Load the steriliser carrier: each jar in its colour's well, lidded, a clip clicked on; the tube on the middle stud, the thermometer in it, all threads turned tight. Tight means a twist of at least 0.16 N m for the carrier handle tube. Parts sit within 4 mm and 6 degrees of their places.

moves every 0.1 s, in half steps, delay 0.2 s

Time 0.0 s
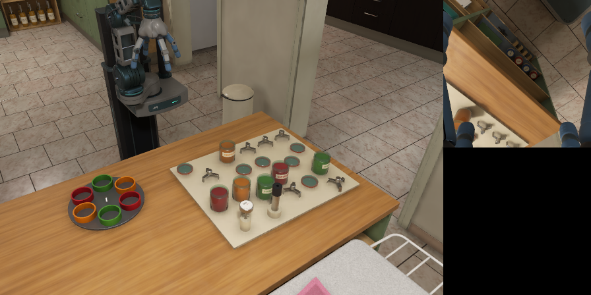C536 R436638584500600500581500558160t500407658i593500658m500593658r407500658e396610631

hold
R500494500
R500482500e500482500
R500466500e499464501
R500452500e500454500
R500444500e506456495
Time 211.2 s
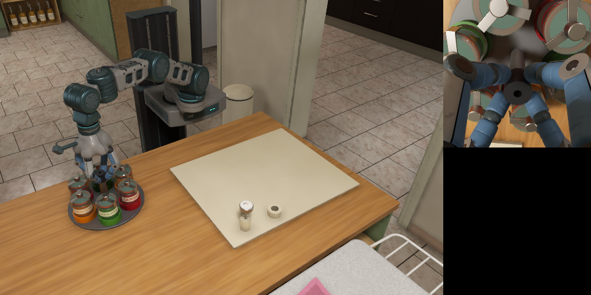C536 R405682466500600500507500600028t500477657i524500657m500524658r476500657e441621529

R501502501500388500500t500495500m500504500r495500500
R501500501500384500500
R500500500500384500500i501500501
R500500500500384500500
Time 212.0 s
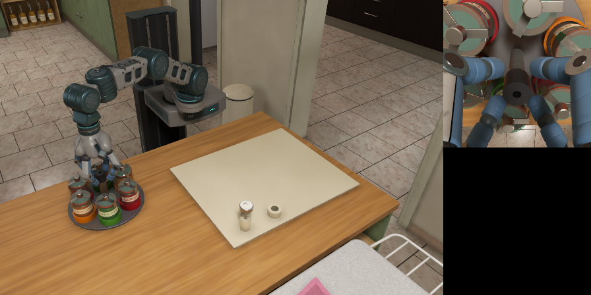C536 R406682466500600500401500511043t500469657i532500658m500531658r469500657e441619529

R501498501500384500500e500500500
R501500499500384500500
R500500500501384501500
R499500501501386501500
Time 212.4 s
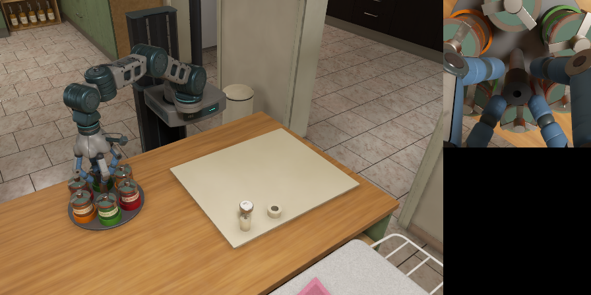C536 R405682466500600500419500442043t500469657i532500658m500531658r469500657e440617530

R500500500500386500500
R500500500500384500500
R500498500500384500500
R503498500501384501500
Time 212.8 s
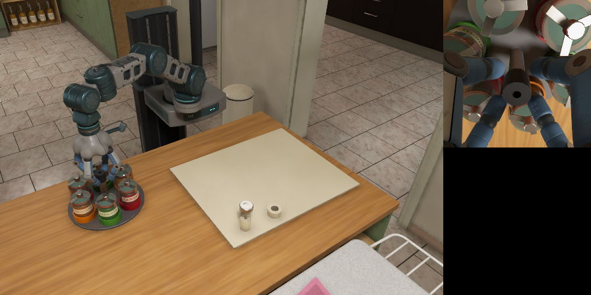C536 R405683466500600500498500400043t500469657i532500658m500531658r469500657e439616530

R500500500501384501500
R500500500500384500500
R500500500500386500500
R500500500500386500500
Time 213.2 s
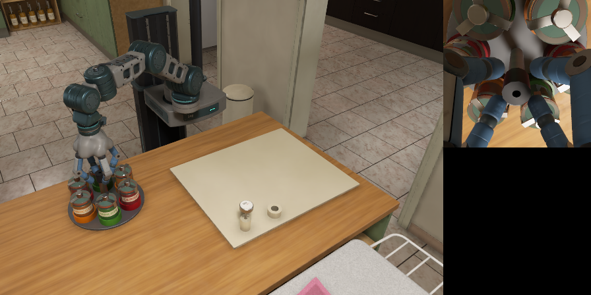C536 R405683466500600500573500432043t500469657i532500658m500531658r469500657e439614530

R501500499500384500500e499498501
R500500500500384500500t500504500i495500500m500495500r505500500
R501500501500384500500
R500498500499392501500t500501501i498500500m500499500r501500500
